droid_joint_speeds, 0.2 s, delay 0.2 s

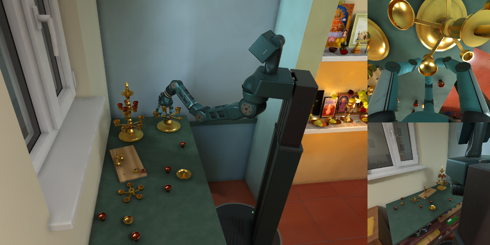R joints 32 53 70 20 -88 153, 602 -286 141, 0 0 -100, -100 0 0, 35, tips 0 -26 152, 22 12 152, -23 13 152. Torso joints 561. Base. Camera 184 1200 1019, 17 -84 -51, -98 -21 3

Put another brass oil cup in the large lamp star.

[0.00, -0.04, -0.03, 0.00, 0.06, -0.02, 0.75, 0.000, -0.026, 0.008, 0.033, 0.018, 0.010, -0.033, 0.015, 0.010, 0.000, 0.000, 0.000, 0.00]
